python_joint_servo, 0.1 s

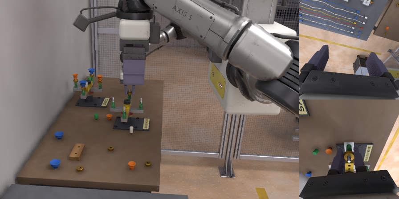R joints 80 78 -104 113 -102 70 123, 402 -435 982, 0 0 -100, -100 -8 0, 24. L joints 153 72 -122 106 116 -113 34, 380 439 1387, 0 0 -100, 0 -100 0, 94. Torso joints 442. Base. Camera 379 1058 1592, -5 -92 -40, -100 4 4
right.servo_j([1.400, 1.363, -1.812, 1.975, -1.772, 1.213, 2.139])
right.gripper.move(0.024)
left.servo_j([2.673, 1.248, -2.126, 1.844, 2.021, -1.967, 0.593])
left.gripper.move(0.094)
torso.move(0.442)
base.move(0.000, 0.000, 0.000)

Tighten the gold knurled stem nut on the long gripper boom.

right.servo_j([1.412, 1.363, -1.828, 1.975, -1.771, 1.208, 2.662])
right.gripper.move(0.000)
left.servo_j([2.672, 1.249, -2.127, 1.845, 2.020, -1.966, 0.593])
